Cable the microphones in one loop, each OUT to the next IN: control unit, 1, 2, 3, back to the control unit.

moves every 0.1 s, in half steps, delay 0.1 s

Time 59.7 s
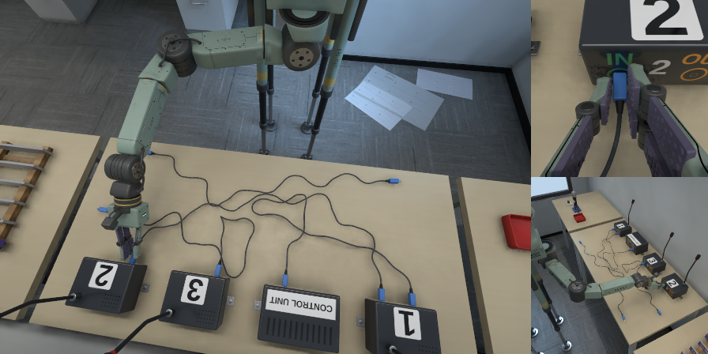C568 R401675263488563423401500515018e433626397

hold
hold
R498498501
R501488504
R500476510498502501500
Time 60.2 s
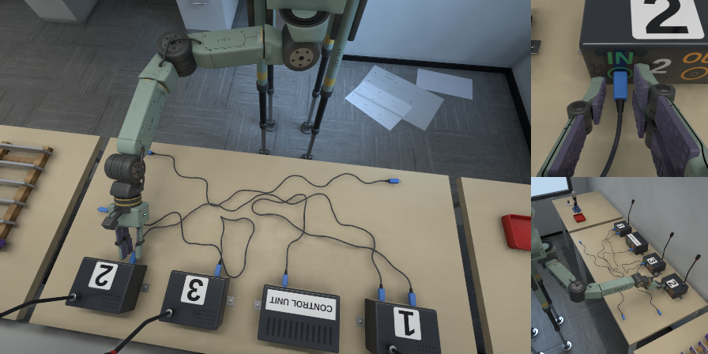C568 R401675264489563423401500515026e433626397

R499468513498516501500
R499470516497532502500
R500474517494538502500
R498478521496538501500
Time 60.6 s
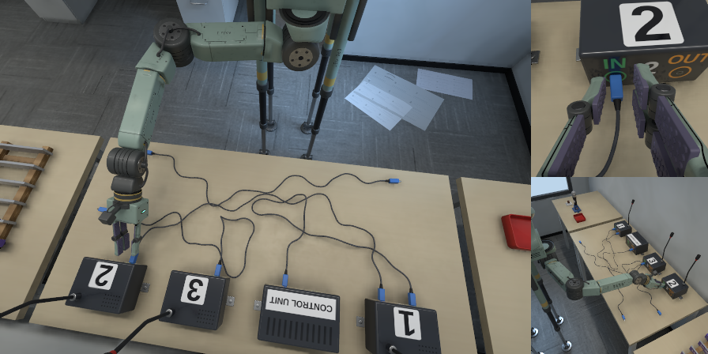C568 R400669266479562424403499526026e434616399

R495482525496540501500
R494484526496542501500
R491490528497542502500
R488496532497542502500
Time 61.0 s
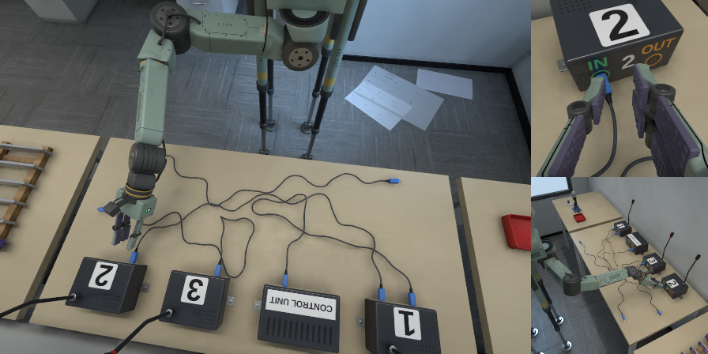C568 R400665271458559431414500551026e434610401

R488502532497542502500
R487504531498540501500
R486502529498540501500
R483502529500540500500
